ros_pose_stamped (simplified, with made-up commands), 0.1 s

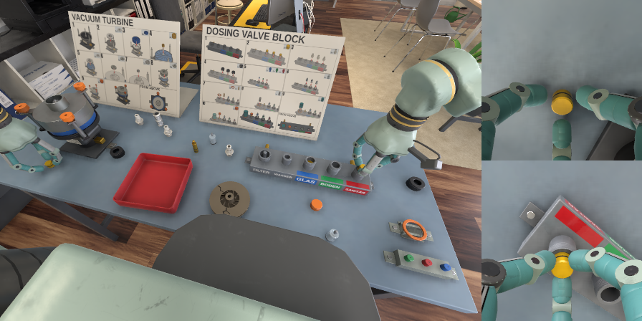R 467 -217 75, 0 0 -100, -16 99 0, 14, tips 0 -15 146, 13 8 146, -13 8 146. L 298 668 22, 0 0 -100, 67 74 0, 30, tips 0 23 146, 20 -11 147, -20 -11 147. Base. Head 14 52. Camera 97 21 486, 59 15 -79, 25 -97 0
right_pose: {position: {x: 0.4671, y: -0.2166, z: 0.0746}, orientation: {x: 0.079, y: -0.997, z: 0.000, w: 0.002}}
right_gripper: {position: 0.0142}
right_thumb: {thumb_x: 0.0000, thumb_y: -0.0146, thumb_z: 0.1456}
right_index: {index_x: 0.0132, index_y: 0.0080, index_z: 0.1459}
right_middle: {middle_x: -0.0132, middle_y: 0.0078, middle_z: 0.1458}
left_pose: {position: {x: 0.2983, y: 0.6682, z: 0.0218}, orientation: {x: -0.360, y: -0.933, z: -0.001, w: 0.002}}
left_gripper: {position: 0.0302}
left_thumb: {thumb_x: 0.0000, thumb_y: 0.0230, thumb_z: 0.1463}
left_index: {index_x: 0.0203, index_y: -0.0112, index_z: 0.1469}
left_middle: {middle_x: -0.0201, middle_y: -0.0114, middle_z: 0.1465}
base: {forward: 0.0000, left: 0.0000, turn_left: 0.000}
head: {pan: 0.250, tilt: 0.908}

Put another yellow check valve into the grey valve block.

right_pose: {position: {x: 0.4676, y: -0.2166, z: 0.0731}, orientation: {x: 0.079, y: -0.997, z: -0.001, w: 0.002}}
right_gripper: {position: 0.0000}
right_thumb: {thumb_x: 0.0000, thumb_y: -0.0051, thumb_z: 0.1411}
right_index: {index_x: 0.0013, index_y: 0.0015, index_z: 0.1398}
right_middle: {middle_x: -0.0012, middle_y: 0.0016, middle_z: 0.1398}
left_pose: {position: {x: 0.2983, y: 0.6688, z: 0.0197}, orientation: {x: -0.361, y: -0.933, z: -0.002, w: 0.002}}
left_gripper: {position: 0.0305}
left_thumb: {thumb_x: 0.0000, thumb_y: 0.0222, thumb_z: 0.1461}
left_index: {index_x: 0.0200, index_y: -0.0112, index_z: 0.1465}
left_middle: {middle_x: -0.0198, middle_y: -0.0114, middle_z: 0.1464}
